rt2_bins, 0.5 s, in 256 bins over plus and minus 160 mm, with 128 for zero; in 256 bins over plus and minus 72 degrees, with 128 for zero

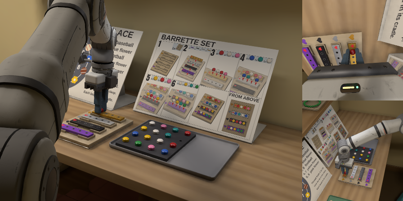R 503 576 39, -1 0 -100, 91 41 -1, 17. Camera -9 -343 419, 58 75 -31, 80 -59 8

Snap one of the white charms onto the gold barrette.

0 128 128 130 128 128 128 188
